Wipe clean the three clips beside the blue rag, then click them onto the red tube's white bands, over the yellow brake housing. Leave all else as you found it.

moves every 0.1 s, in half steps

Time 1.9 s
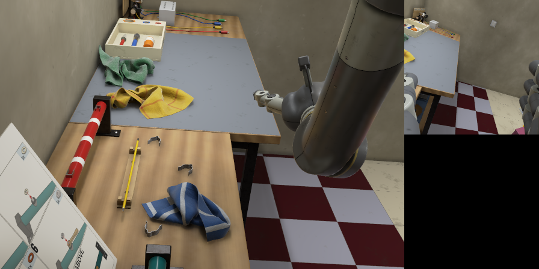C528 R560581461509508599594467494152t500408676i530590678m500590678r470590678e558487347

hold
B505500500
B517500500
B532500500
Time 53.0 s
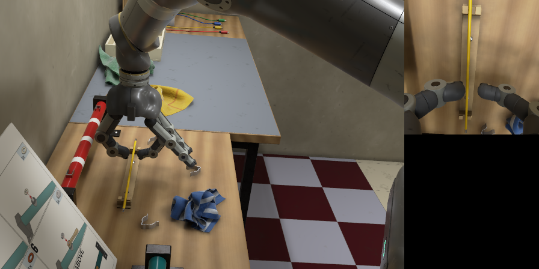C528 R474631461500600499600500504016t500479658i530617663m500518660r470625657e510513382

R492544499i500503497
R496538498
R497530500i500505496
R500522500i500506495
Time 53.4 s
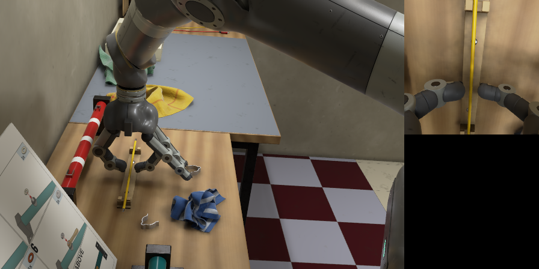C528 R473639460500600499600500504016t500479658i530617664m500518660r470625657e508519384

R500512500
Ri500505496
Ri500505496
Rt500504500i500506495m500496500
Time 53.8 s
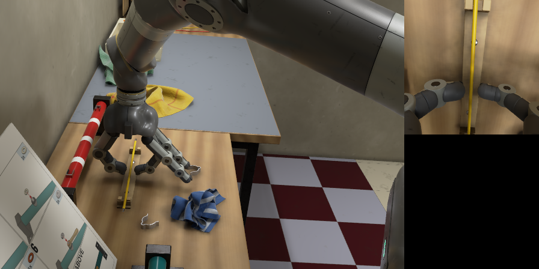C528 R473640460500600500600500504016t500479658i530622660m500518660r470625657e508519384

Rt500505500m500495500
Rt500505500m500495500
Rt500504500m500495500
Rt500504500m500495500
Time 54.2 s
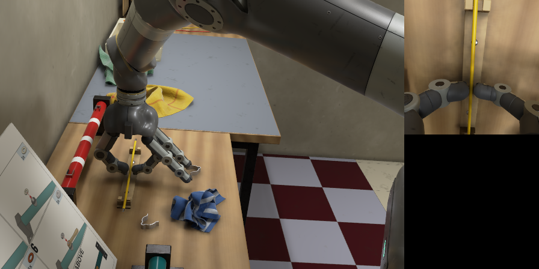C528 R473640460500600500600500504004t500485658i530625657m500512660r470625657e508519384

Rt500504500m500495500
Rt500504500m500495500
Rt500501500m500499500
Rt500501499i500499501m500497498r500499501
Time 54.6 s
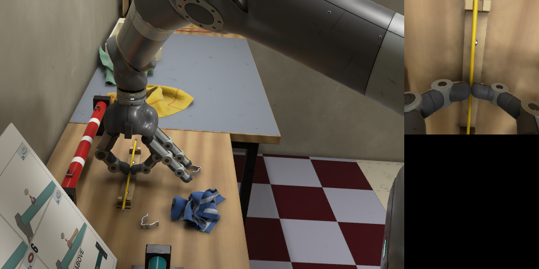C528 R473639460500600500600500504000t500487659i530625657m500509661r470625657e508519384

Rt500502497i500495504m500495496r500495504
Rt500502498i500492507r500492507
Rt500503498i500493506r500493506
Ri500492506m500496499r500492506
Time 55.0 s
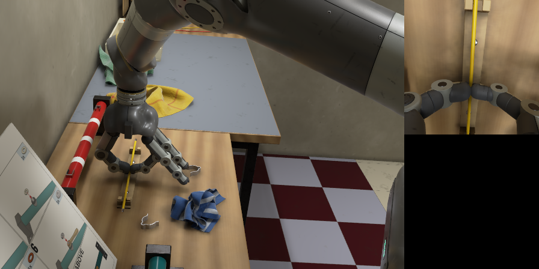C528 R473640460500600500600500504000t500487657i530618663m500508659r470618663e508519384

Ri500493505r500493505
Rr500495504
R500498500i500494504r500494504
R503484500
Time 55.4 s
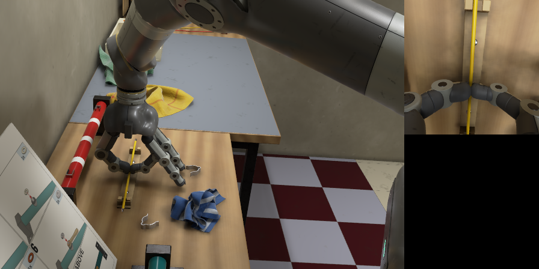C528 R473639460500600500600500504000t500487657i530610669m500508660r470609669e508519384

R504468499t500502499i500494503m500496498r500498501
R506452501i500496502r500498501
R507442499i500496502r500497501
R506428501i500495503r500496502
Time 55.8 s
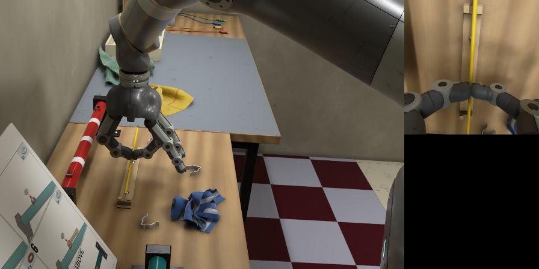C528 R474628460500600500600500504000t500487657i530604672m500508660r470605671e510513382

R506418501r500496502
R494416499r500495502
R479422499
R452446498500502500500
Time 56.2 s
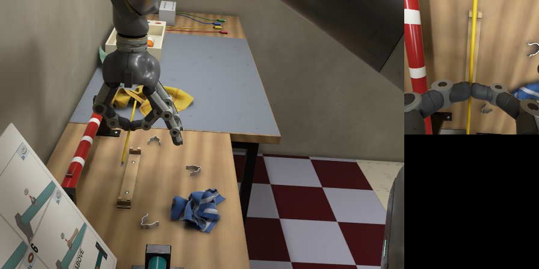C528 R471610460499600500600501504000t500487657i530600674m500508660r470600673e514504379

R428472497
R415492498499502498500
R416504499
R435518500
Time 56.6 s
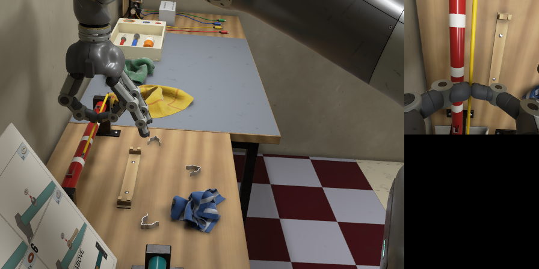C528 R454609460501600500600499503000t500487657i530600674m500508660r470600674e510512383

R455526499
R476532499
R492532499
R498518501
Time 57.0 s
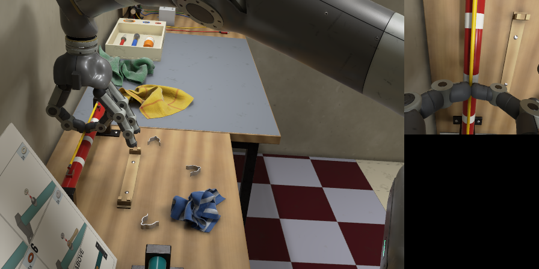C528 R449615460501600499600499503000t500487657i530600674m500508660r470600674e508519386

R500504500501502502500
hold
hold
hold
R501502502500498500500
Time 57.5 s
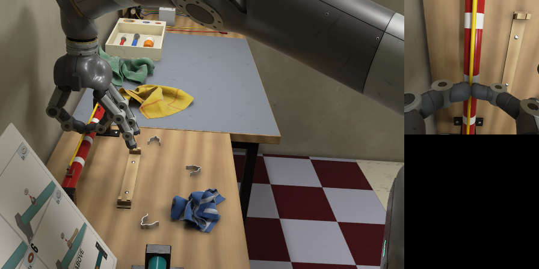C528 R449616460500600500600500502000t500487657i530600674m500508660r470600674e508519385

R503504500
R503508500
R500510500
R500510500e495512497
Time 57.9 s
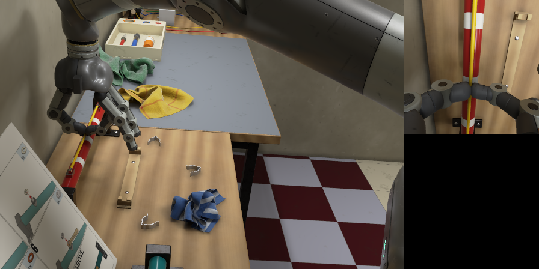C528 R449617460500600500600500503000t500487657i530600674m500508660r470600674e508520386

R500510500
hold
R500504500t500502499
Rt500501500m500499500
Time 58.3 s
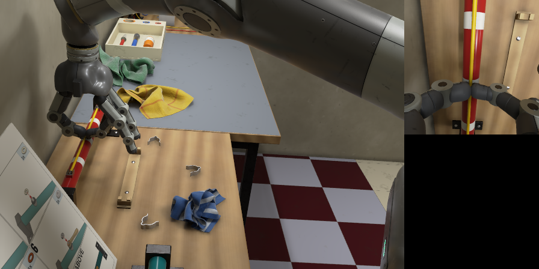C528 R449619460500600500600500503000t500487657i530600674m500508660r470600674e507521385

Rt500499500m500501500
Rt500498500m500502500
Rt500496500m500504500
Rt500491500i500511493m500511500r500511494
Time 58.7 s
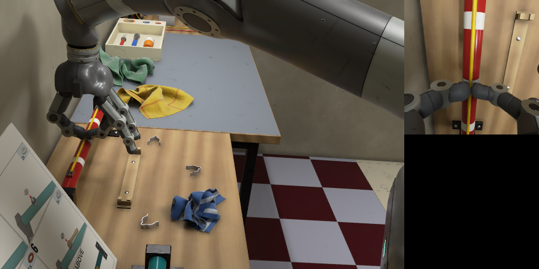C528 R449619460500600500600500503001t500486658i530600674m500510660r470600674e507521385

Rt500493500i500516490r500515491
Ri500516489r500515490
Ri500514490r500512491
Ri500509492r500509494
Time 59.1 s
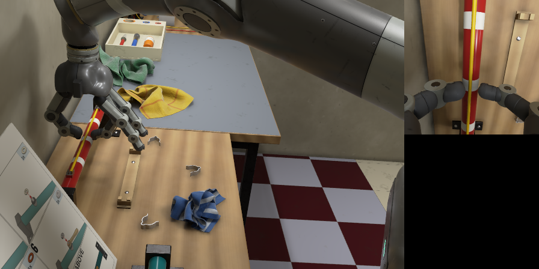C528 R449619460500600500600500503017t500479657i530618663m500519660r470616663e507521385

Ri500506495r500506496
Ri500502498r500505496
Ri500505496
hold
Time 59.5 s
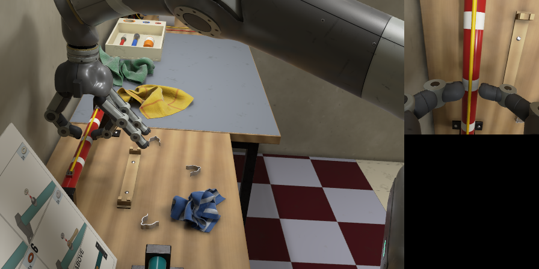C528 R449619460500600500600500503018t500479657i530622659m500519660r470624658e507521385

Ri500503497
R500496500t500496500m500504500
R501480502t500489501m500511500
R506462508m500510500
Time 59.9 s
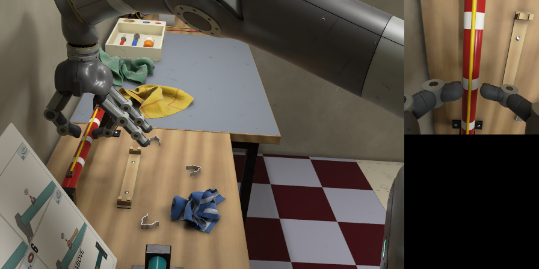C528 R449617460500600500600500503025t500475658i530625657m500523660r470624657e508521385

R523460528500502500500
R544474550499504498500
R556494568499504498500t500499500
R561512577500504500500
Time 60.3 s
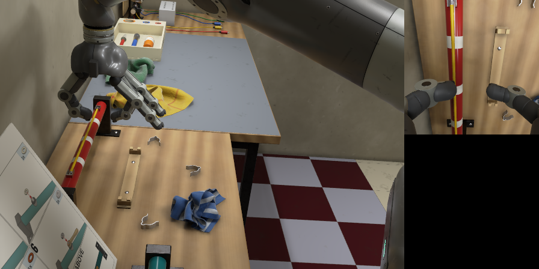C528 R457611470501600500600499501039t500468658i530625657m500530660r470624657e510517390

R564524577500504500500
R564530577500504497500
R562532575502504499500
R561536574500504500500
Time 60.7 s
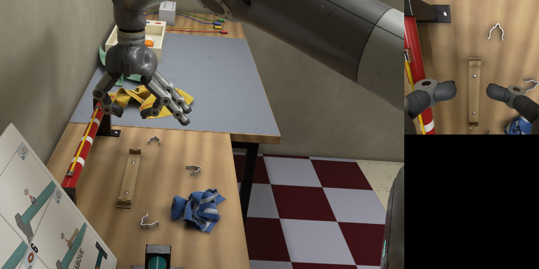C528 R471618487501600500600499498039t500468658i530625657m500530660r470624657e514521402

R557536569500504500500
R551536562502504499500
R533536540
R517532520
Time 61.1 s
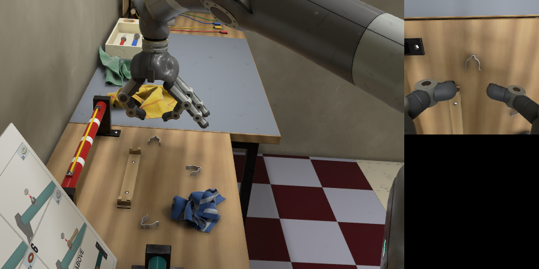C528 R482626499502600499600498495039t500468658i530625657m500530660r470625657e517527413

R506518508
hold
hold
R499500498
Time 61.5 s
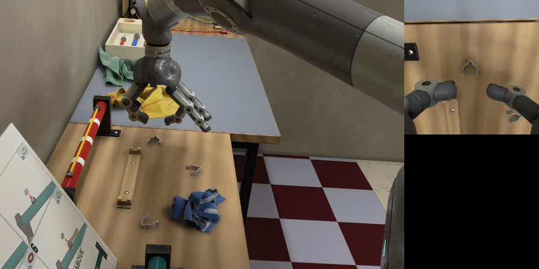C528 R483628500502600500600498495039t500468658i530625657m500530660r470625657e517528414

R499504498
R500524497
R500544497
R502556499
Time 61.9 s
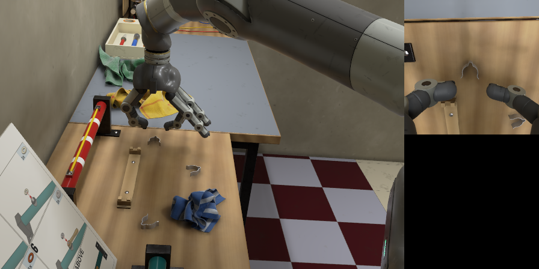C528 R483633500502600500600498495039t500468658i530625657m500530660r470625657e517531414

R500556500
R500544500
R500528500
R500514500
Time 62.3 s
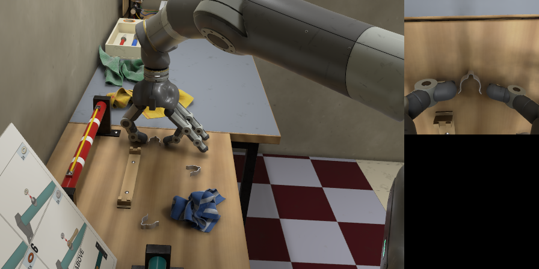C528 R483643500502600500600498495039t500468658i530625657m500530660r470625657e517536416

hold
Rt500499500
Rt500504500m500496500
Rt500505500m500495500
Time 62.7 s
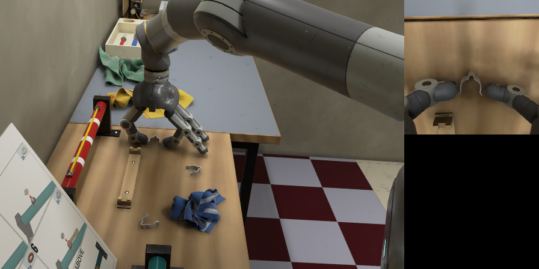C528 R482643500502600500600498495036t500470657i530625657m500528660r470625657e517536416

Rm500495500
Rm500495500
Rt500502500m500495500
Rt500502500m500495500
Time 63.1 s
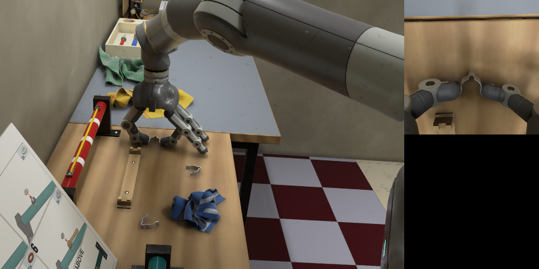C528 R482643500502600500600498495027t500473657i530625657m500523660r470625657e517536416

Rt500503500m500495500
Rt500499500i500498501m500498499r500499501
Rt500501499i500493506m500496498r500493506
Ri500493506
Rt500504499i500492506m500495498r500492506
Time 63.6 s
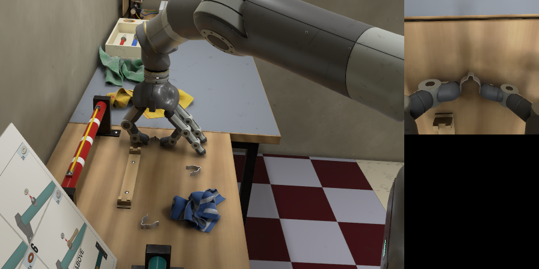C528 R483643500502600500600498495025t500473657i530619662m500521660r470619662e517536416

Rt500503500i500492506m500496499r500492506
Ri500492506r500492506
Rt500503499i500492505m500495498r500492505
Rt500504499i500492505r500492505
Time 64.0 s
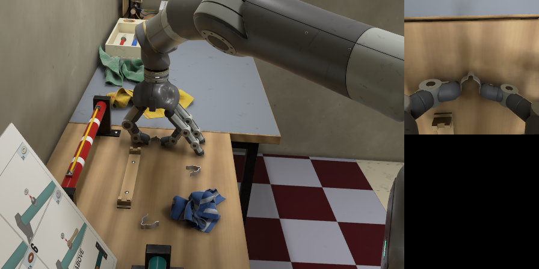C528 R483643500503600500600497495024t500473658i530613666m500521660r470613666e517537416

R499500498i500492505r500492505
R497492500i500492505r500492505
R497478500
R496456498i500493504r500492505e498474488
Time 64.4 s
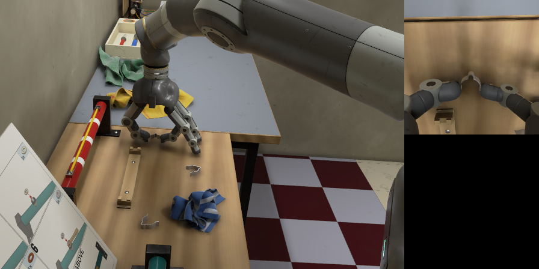C528 R483640500502600500600498495024t500474658i530605671m500521660r470606671e517535415

R492438494t500502499m500496499r500496503e496468485
R472432482498498501500i500501500m500497499r500501500
R446432469498496501500i500504498r500504497
R430438459500496500500i500505497r500505497
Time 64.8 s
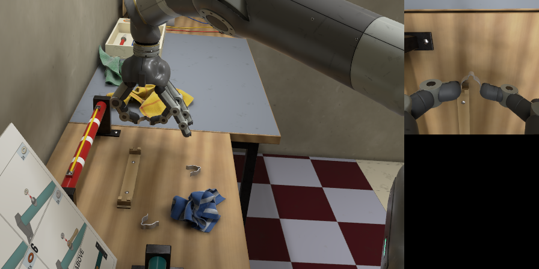C528 R474625495501600500600499497024t500474658i530606671m500521660r470605671e516528411

R422444453500496500500i500504498r500504497
R415448451501496502500
R415454451501496502500
R419466453498494501500i500501499r500502499
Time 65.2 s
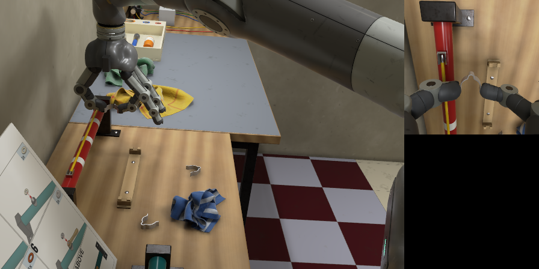C528 R456614484501600501600499500024t500474658i530609669m500521660r470609669e513527405

R433482460498494501500
R461506478
R488524492
R500526500
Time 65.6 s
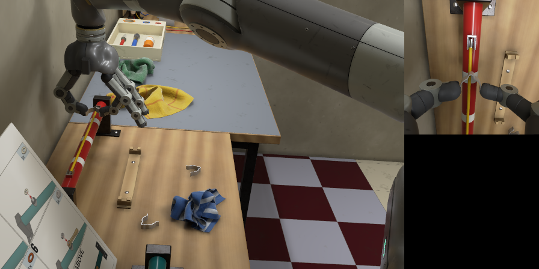C528 R449616480501600500600499502024t500474658i530610668m500521660r470610668e512531405

R501522502
R500520500
R500518500
R500518500
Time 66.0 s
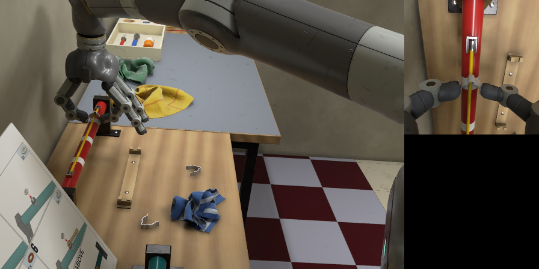C528 R449620480500600500600500502025t500473658i530610668m500522660r470610668e512533406

R501520502
R500520500
R500520500
R503516500
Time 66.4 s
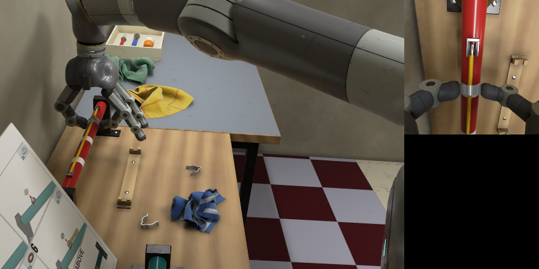C528 R449624480500600500600500502025t500473658i530610668m500521660r470610668e511535406

R503510500t500502499m500497499
Rt500501500m500499500
Rt500499500m500501500
Rt500498500m500503500
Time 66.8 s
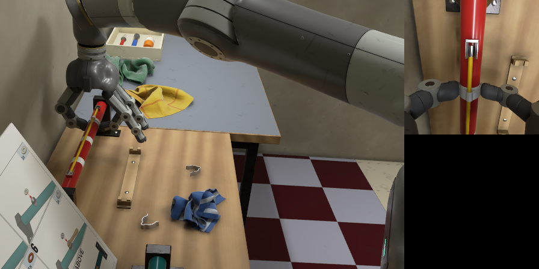C528 R449625480500600500600500502026t500472658i530610668m500521660r470610668e511536406

Rt500497500m500504500
R500500500m500504500
Rt500498500
hold
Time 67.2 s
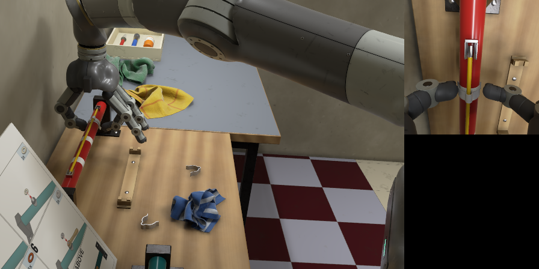C528 R449625480500600500600500502033t500470658i530610668m500525660r470610668e511536406

Rt500501500i500507495m500501500r500507495
Ri500510492m500501500r500510492
Ri500511492r500511492
Rt500501500i500508494r500508494
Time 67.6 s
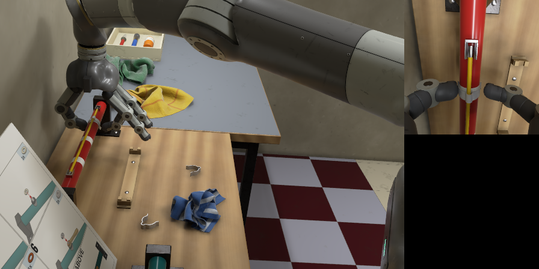C528 R449625480500600500600500502033t500470658i530621660m500526660r470621660e511536406

hold
Rr500501499
R500500503
R498502504t500504500i500501499m500496500r500501499
Rt500505500m500495500
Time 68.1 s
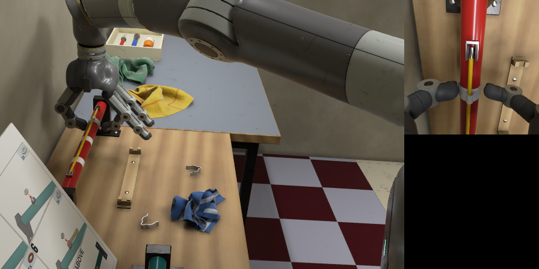C528 R449625481500600500600500502031t500471658i530624658m500526660r470622660e512536407

R501502502i500501499m500495500
Rt500499500m500495500
Rt500501499m500496498
Rt500507496i500495504m500487493r500499501
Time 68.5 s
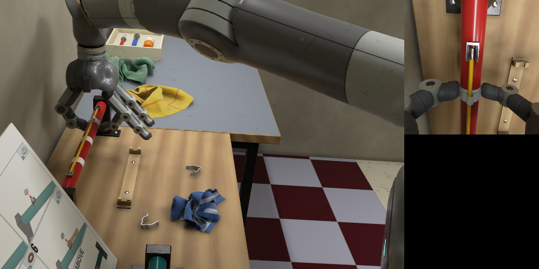C528 R449625481500600500600500502026t500473658i530624657m500521660r470623659e512537407

Rt500514493i500493506m500480488r500495504
Rt500515493i500492506m500479488r500492507
Rt500516493i500492506m500478489r500491507
R500496500i500492506r500492506
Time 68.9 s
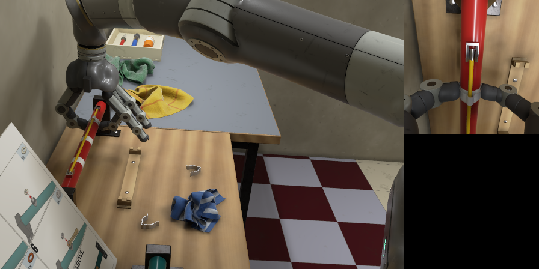C528 R449625481500600500600500502021t500475657i530616664m500519658r470615665e512537407

R500492500i500492505r500492505
R501496502i500492505r500494504
R501504502i500492505r500494503
R501512502i500492505r500494503
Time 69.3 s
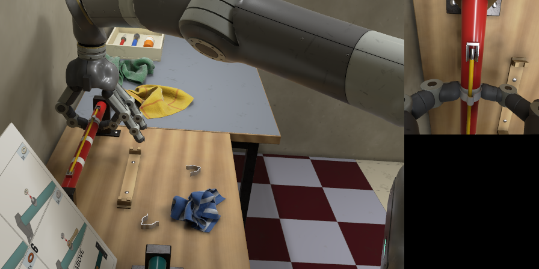C528 R449625481500600500600500502021t500475657i530606670m500519659r470607671e512537407

R501516502i500492505r500495503
R501518502i500493504r500494503
R501522502
R501526502
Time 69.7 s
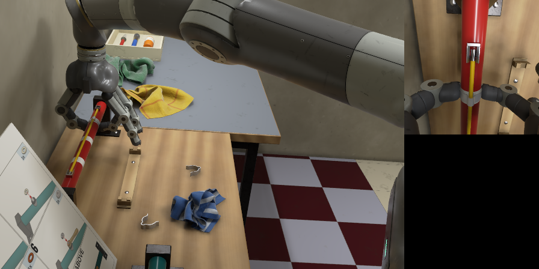C528 R448626481500600501600500502021t500475657i530598675m500520658r470599675e512538408

R501530502t500514494i500499500m500477489r500496501
hold
hold
R503520500i500498501m500478490r500499501
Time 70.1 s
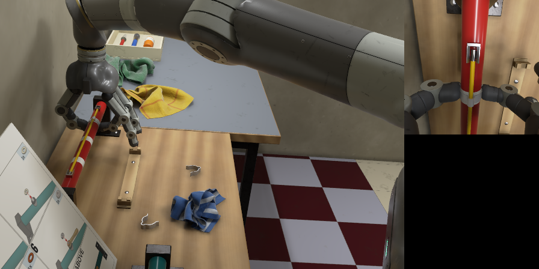C528 R448626481500600501600500502021t500475656i530596676m500520657r470595676e512538408

R503510500
R501504502
R501498502
R501494502
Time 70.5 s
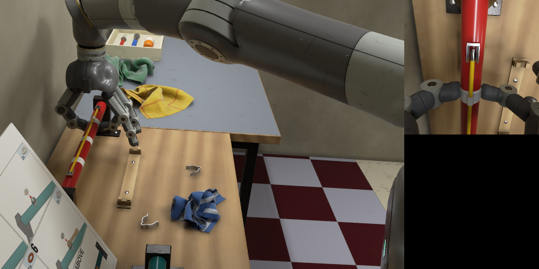C528 R449626481500600500600500502021t500475657i530595677m500520658r470595676e512537407

R501492502
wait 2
Rt500511494m500483491
Rt500504498m500493497
Rt500499500m500501500
Rt500498500m500502500
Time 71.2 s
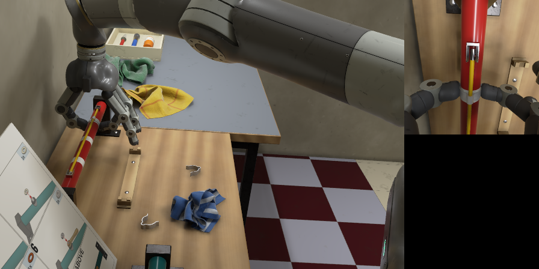C528 R449625481500600500600500502024t500474658i530594677m500520660r470595677e512537407

Rt500497499m500503499
Rt500496499m500503499
Rt500495500i500515492m500506500r500515492
Rt500498500i500519490m500505501r500517491
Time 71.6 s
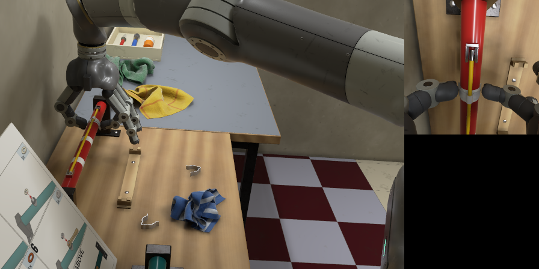C528 R449625481500600500600500502032t500470657i530598675m500525659r470598675e512536407

Ri500518489r500517490
Rt500501500i500513490r500515489
R500496500t500499500i500510492m500503500r500513490
R500476500i500509492r500510492
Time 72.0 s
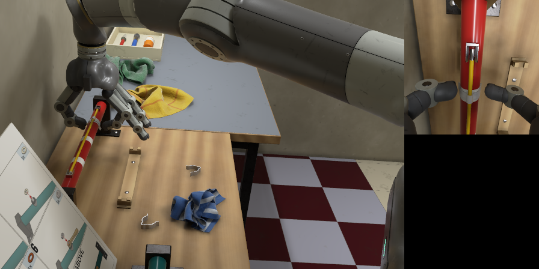C528 R449624481500600500600500502036t500469657i530618662m500528660r470619662e512536407

R503454500500496500500i500506495
R513446497500484500500i500504497r500502498
R526450494500470500500
R538464492500456500500e502442467
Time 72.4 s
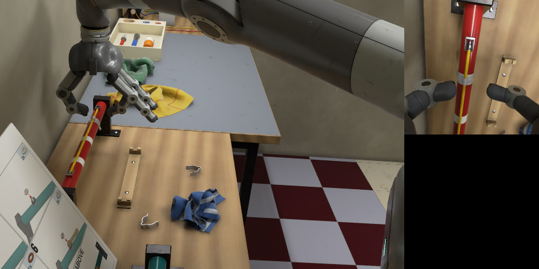C528 R451614481500600500599500514039t500468657i530625657m500530660r470624658e512527404

R549478490500444500500
R559492490502436499500
R566500489502434499500
R572510487500434497500
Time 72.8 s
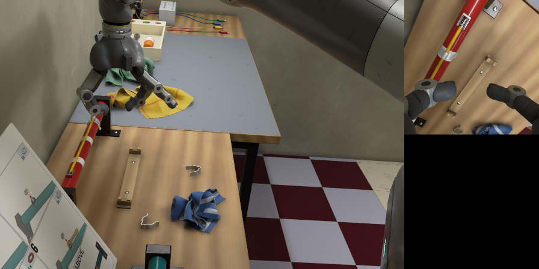C528 R464612478499600501582500557039t500468657i530625657m500530660r470624657e515513398

R575516487500436497500
R572518487502436499500
R569518487500434500500
R575520487500436497500
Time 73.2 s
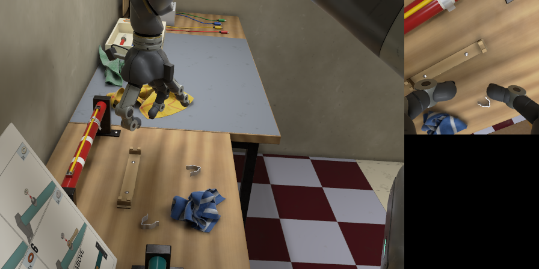C528 R480616475499600501544499590039t500468657i530625657m500530660r470624657e522500397

R584524488500440497500
R585526484500442497500
R584528485502440499500
R572530487500440500500
